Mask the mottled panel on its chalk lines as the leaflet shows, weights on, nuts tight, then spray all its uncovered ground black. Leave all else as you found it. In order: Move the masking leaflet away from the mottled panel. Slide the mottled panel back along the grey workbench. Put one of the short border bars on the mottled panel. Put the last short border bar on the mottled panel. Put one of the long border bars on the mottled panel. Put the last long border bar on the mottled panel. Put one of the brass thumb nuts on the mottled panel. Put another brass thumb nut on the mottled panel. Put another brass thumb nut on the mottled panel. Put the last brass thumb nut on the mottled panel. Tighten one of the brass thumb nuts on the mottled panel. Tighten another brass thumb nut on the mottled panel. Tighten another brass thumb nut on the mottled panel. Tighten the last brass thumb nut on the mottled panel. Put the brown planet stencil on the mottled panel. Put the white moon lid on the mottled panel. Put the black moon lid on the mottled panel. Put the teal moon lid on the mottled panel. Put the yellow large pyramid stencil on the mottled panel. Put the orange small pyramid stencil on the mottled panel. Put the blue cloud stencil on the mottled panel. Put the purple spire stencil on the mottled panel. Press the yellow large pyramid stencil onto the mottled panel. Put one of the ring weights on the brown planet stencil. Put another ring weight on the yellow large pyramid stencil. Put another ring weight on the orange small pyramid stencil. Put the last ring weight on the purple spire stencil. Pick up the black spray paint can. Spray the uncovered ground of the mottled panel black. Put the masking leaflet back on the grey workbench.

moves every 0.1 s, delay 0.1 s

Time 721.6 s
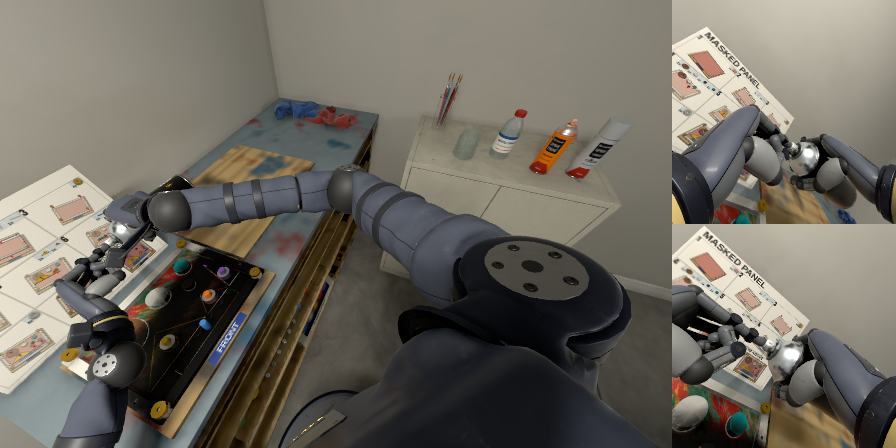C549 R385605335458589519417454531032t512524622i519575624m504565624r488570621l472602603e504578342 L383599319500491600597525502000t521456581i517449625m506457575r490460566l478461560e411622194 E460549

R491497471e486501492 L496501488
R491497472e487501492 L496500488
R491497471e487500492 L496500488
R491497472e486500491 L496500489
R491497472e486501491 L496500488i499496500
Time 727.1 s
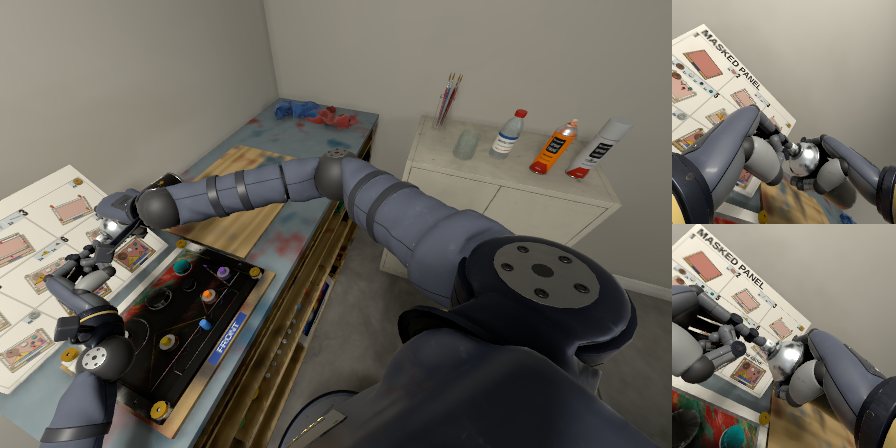C549 R380605339458589519417454531032t512524622i519575624m504565624r488570621l472602603e499569342 L378599323500491600597525503000t521456581i517450625m506457575r490460566l478461560e409621198 E460549

R504497506 L510500523
R504497506 L510501523
R505497506 L511500524
R505497506 L511500523i499494501
R504497506 L511500523i499494501
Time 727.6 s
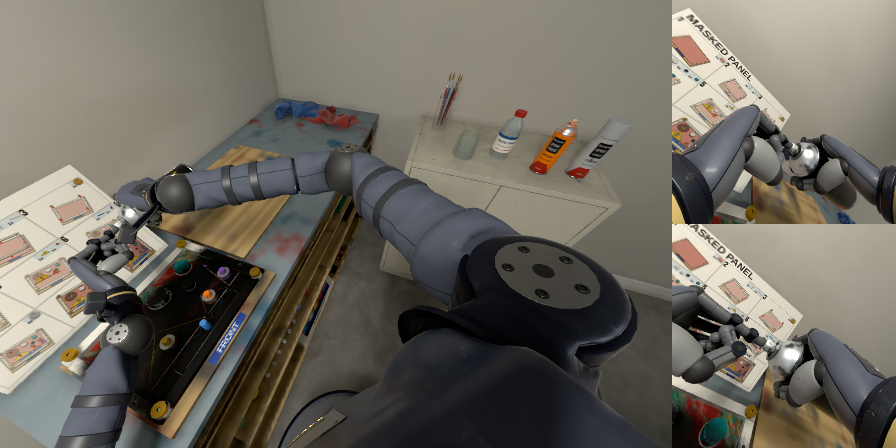C549 R384605348458589519417454531032t512524622i519575624m504565624r488570621l472602603e504568345 L381599332500491600597525503000t521456581i517450625m506457575r490460566l478461560e411622208 E460549

R504497506e504495503 L510500523
R504497506e504494503 L510500523i499494501
R504497506e505494503 L511500523
R504497507e505495503 L511500523i499493501
R504497507e506494503 L511500524
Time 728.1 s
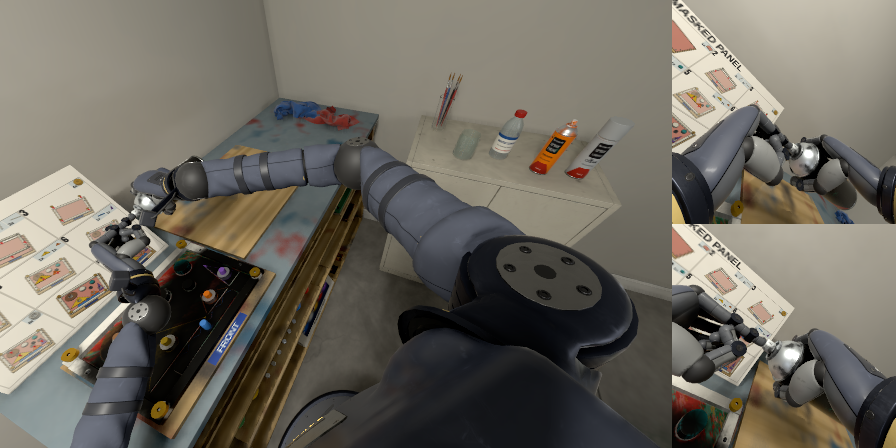C549 R388605358458589519417454531032t512524622i519575624m504565624r488570621l472602603e508566347 L385599341500491600597525503000t521456581i517450625m506457575r490460566l478461560e414622217 E460549

R504497506e504496502 L510500524
R504497506e504496502 L510500523
R504497505e504496502 L510500522i499493501
R503497504e503495502 L510500521
R501497502e503496501 L509500518
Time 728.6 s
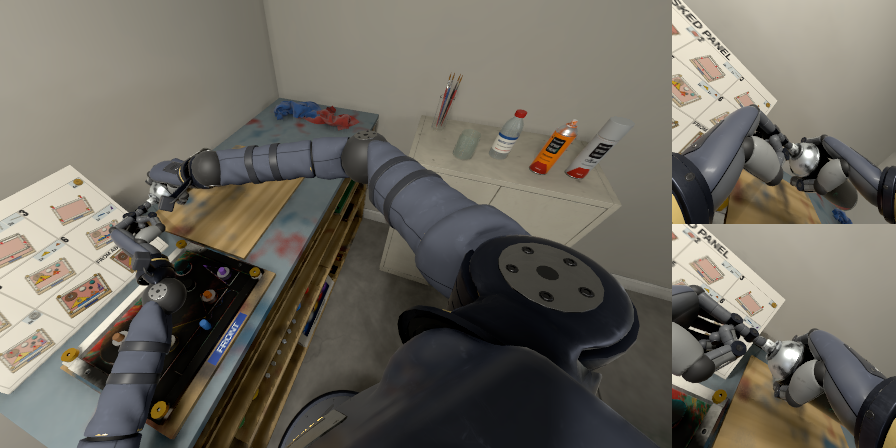C549 R391605367458589519417454532032t512524622i519575624m504565624r488570621l472602603e512564349 L389599351500491600597525502000t521456581i517450625m506457575r490460566l478461560e417620226 E460549

R499497496e499496501 L506500513
Li499493501
Li499493501
Li499492501
hold
